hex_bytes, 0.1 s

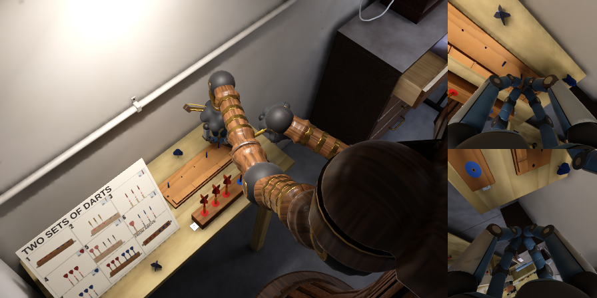R 233 1273 928, 15 83 54, 25 -56 79, 14, tips 0 -16 178, 16 0 179, 0 17 179, -16 0 179. L 27 1345 923, 0 100 0, -64 -1 77, 15, tips 0 17 179, 18 0 179, 0 -18 179, -18 0 179. Base. Camera 1431, 3 84 54, 100 -3 0

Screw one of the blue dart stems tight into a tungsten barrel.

835823829903775A6EED9800800800800800800800800800800800800800800800800800800EBC800800800800800800800800800800800800800800800
